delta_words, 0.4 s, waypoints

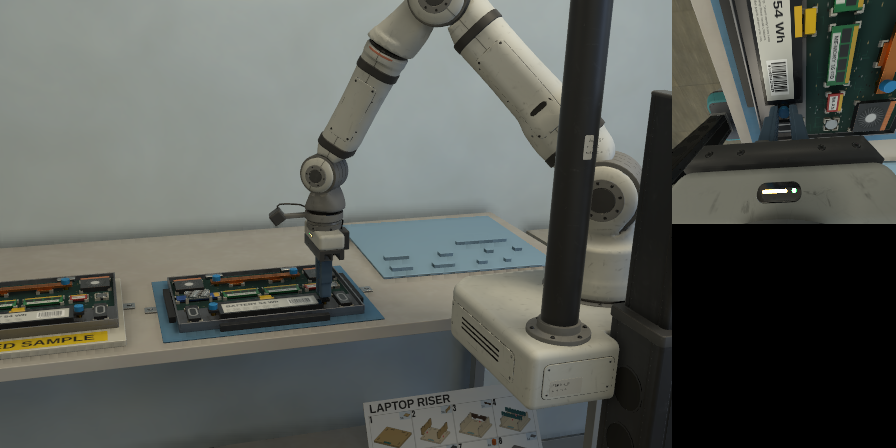R -16 567 1418, 0 100 0, -28 0 96, 15. Base. Camera 1430, 0 30 95, 100 -1 0

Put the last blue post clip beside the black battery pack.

R right 1 down 1 away 1 tipaway 0 close 5 B500500500
